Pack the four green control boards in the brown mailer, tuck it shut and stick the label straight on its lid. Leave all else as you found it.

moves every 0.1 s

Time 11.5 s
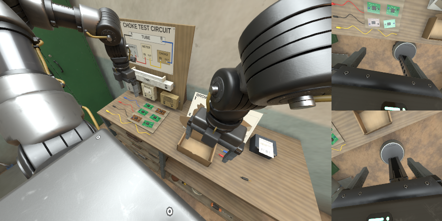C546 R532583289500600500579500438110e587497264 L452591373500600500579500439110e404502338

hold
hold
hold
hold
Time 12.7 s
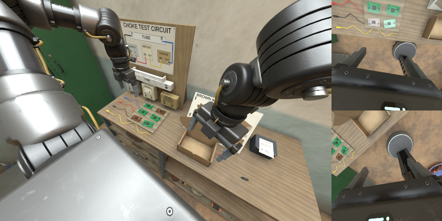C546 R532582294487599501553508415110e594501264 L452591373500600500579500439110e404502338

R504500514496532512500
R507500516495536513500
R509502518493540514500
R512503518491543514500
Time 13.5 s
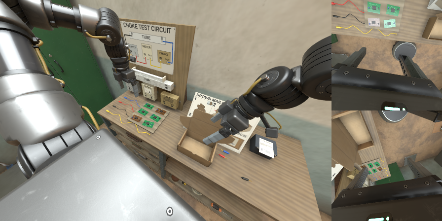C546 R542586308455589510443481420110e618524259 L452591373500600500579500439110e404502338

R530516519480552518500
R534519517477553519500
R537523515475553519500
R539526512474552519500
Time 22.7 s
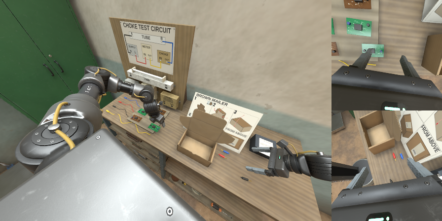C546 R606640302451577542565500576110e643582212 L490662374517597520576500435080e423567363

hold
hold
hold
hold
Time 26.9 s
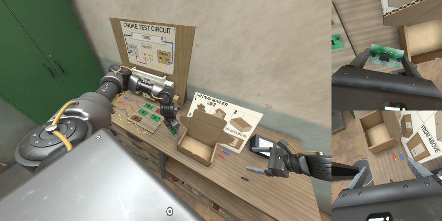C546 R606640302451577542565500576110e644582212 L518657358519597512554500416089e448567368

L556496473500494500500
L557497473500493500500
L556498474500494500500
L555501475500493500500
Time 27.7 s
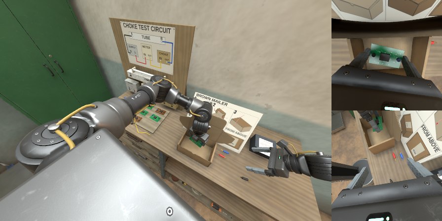C546 R606640302451577542565500576110e643582213 L554669342515598516572500431089e493575357

L503550504501490499500e505532487
L499539504501493499500
L499528502
L499522500500499500514
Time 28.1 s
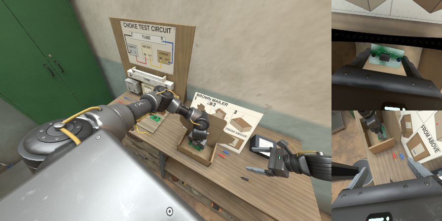C546 R606640302451577542565500576110e644582212 L555683342514597518577500437089e495586352

L499513500
hold
hold
hold
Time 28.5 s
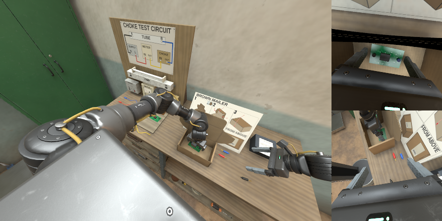C546 R606640302451577542565500576110e644582212 L554686342514597517577500437103e495588351

hold
hold
hold
L500485500500501500500
L499468499500503500500
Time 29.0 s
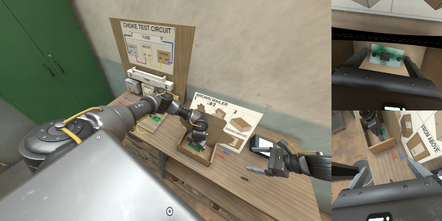C546 R606640302451577542565500576110e643582212 L554684342514597517577500436103e495587352

L498452498500507500500
L496447497500510500500e494465515
L490446500500511500500e487461518
L481451504500511500500e479462519
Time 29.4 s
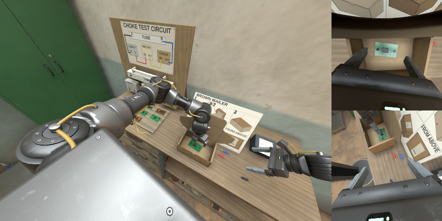C546 R606640302451577542565500576110e643582212 L553665342517597516569500428103e492575358

L466468512500510501500e464475520
L454484520499509501500e450488519
L447497524499507501500e442495517
L446500525499506500500e438495514
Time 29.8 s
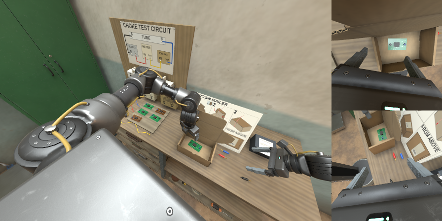C546 R606640302451577542565500576110e643582212 L537656348518597514560500420103e474568365

L446502525500506500500
L448502525500506500500
L450504528500505500500
L453505533501502499500
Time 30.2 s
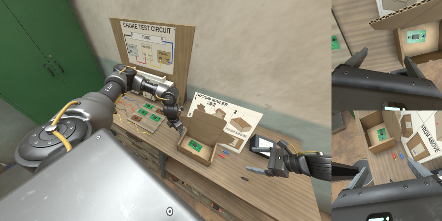C546 R606640302451577542565500576110e643582212 L517657359519597512554500416103e450567368

L457508538502495498500e448498495
L459510542503490497500
L464511544503487497500
L465513546503486497500
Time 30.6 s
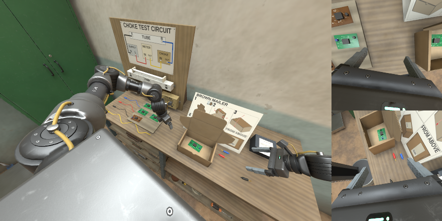C546 R606640302451577542565500576110e644582212 L503660372521597516560501420103e431567365

L467513547504486496500
L466513548504486496500
L466513547504486496500e480502493
L467513545504486497500
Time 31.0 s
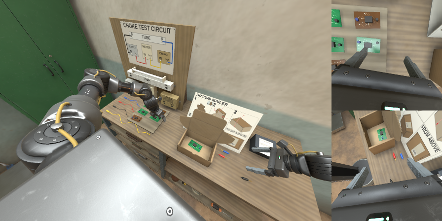C546 R606640302451577542565500576110e644582212 L488666393521594525576500435103e421569362

L473510538503489497500
L479508529502492498500
L488504517502495499500
hold
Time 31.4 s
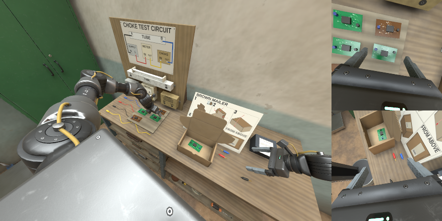C546 R606640302451577542565500576110e644582212 L479669405520593531583500444103e418570361

hold
hold
hold
L500500500
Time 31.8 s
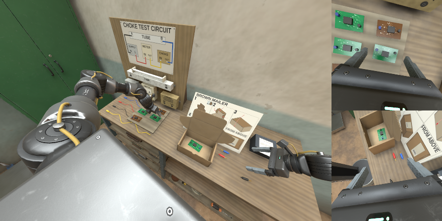C546 R606640302451577542565500576110e644582212 L479669405520593531583501445103e418570361

L500502500
L500512500500501499500
L501522500500502499500
L500527500500502500500
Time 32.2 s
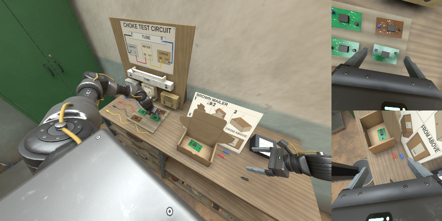C546 R606640302451577542565500576110e644582212 L479673405521593531583500444103e419572361

L501524501
L501521500500501500500
L500517500
L499510499
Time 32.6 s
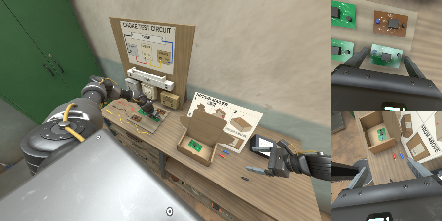C546 R606640302451577542565500576110e644582212 L479683405521593530582500443103e422577360

hold
hold
L500500500500500500477
hold
hold
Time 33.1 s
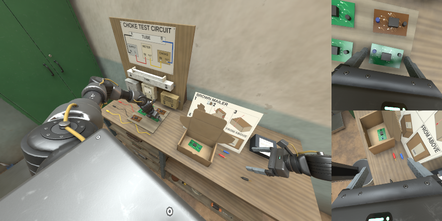C546 R606640302451577542565500576110e644582212 L479683405522593531582500443103e423578360

hold
hold
hold
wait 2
L500483500e496487502
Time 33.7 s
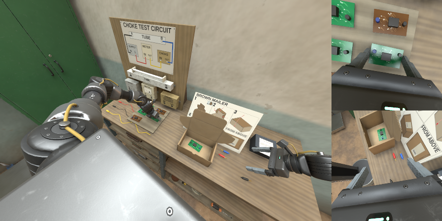C546 R606640302451577542565500576110e644582212 L479683405521593530582500443089e423578360

L501466498
L509456488500503500500
L517459474500507500500
L527468462500511500500
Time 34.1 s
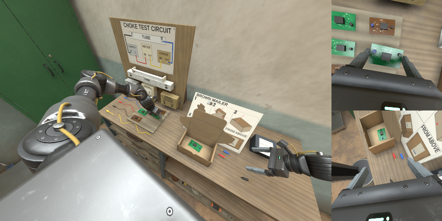C546 R606640302451577542565500576110e644582212 L484667399523593530579500438089e418570361

L532478455500513500500
L536485450499514501500e511494506
L536486449499514501500e517497507
L536486450499513500500e522496508
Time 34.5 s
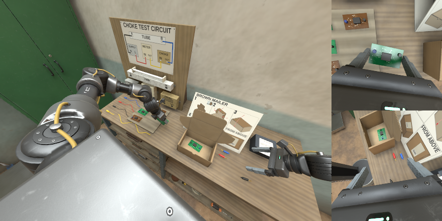C546 R606640302451577542565500576110e644582212 L497661380528593525566500425089e421568362

L536486451500513500500
L539487453500513500500
L542489455500511500500
L547492460499505500500
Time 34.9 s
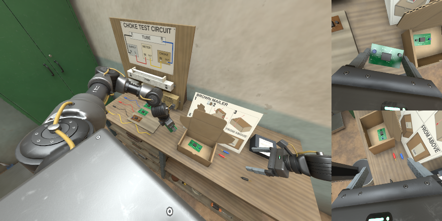C546 R606640302451577542565500576110e644582212 L513656362532593520554500416089e433568366

L550494465500499500500e565503508
L553497470500495500500e573502504
L554498473500493500500e575501499
L555498474500493500500e576502492
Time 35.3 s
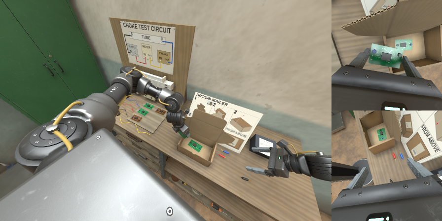C546 R606640302451577542565500576110e643582212 L533655350530593522559500419089e459569367

L555500475500493500500e573502487
L550511477500492500500
L544524481500490500500
L529540490500488500500
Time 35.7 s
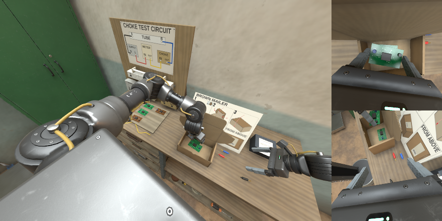C546 R606640302451577542565500576110e643582212 L552661342527593525568500427089e485573361

L515550498500487500500
L504548503501489500500e509532486
L500538503501493499500e504523490
L499527502
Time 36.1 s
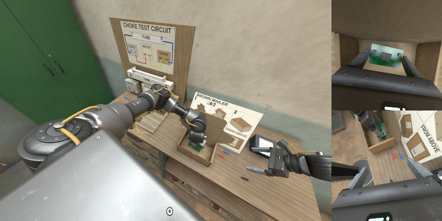C546 R606640302451577542565500576110e644582212 L555676342524593529577500436089e492585354

L499521500500499500514
L499512500
hold
L499501501
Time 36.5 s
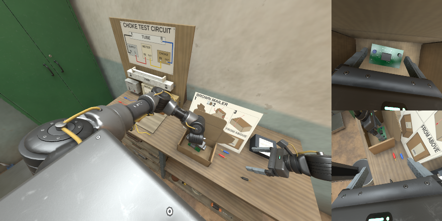C546 R606640302451577542565500576110e643582212 L554682342523593529577501437103e492588353

hold
hold
hold
L500483499500501500500
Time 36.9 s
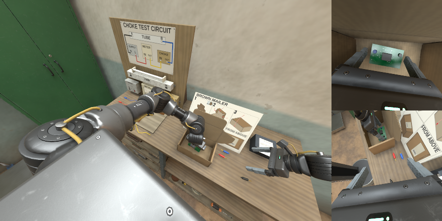C546 R606640302451577542565500576110e644582212 L554682343523593529577501437103e492588353

L499465498500504500500
L498449498500508500500e496466515
L494445497500511500500e493461516
L483448503500512500500e480462519
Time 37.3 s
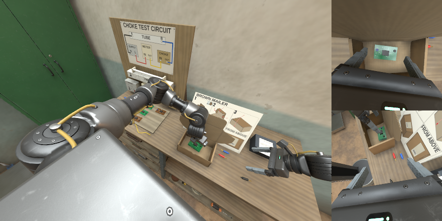C546 R606640302451577542565500576110e643582212 L553663342527593527570500428103e490578358

L470458510500512500500e463469521
L456476519500510501500e446481522
L449490523499508500500e436490517
L444500525499507500500e429496512
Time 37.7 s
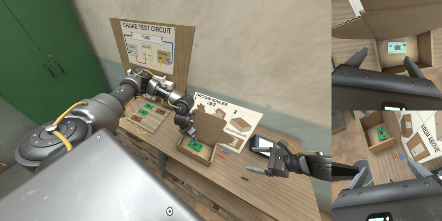C546 R606640302451577542565500576110e643582212 L539654348530593523561500421103e471569366

L445501526500507500500
L446502526500507500500
L447503528500506500500
L449504530500502500500
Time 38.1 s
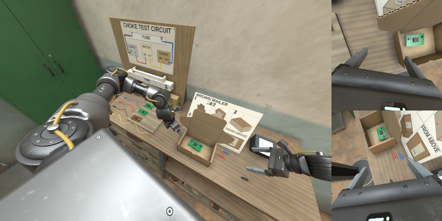C546 R606640302451577542565500576110e644582212 L515655360532593520553500415103e442569367

L450505535501498499500
L453507538501494499500e446496487
L456508541501492498500e455495486
L458509542502491498500e462496486
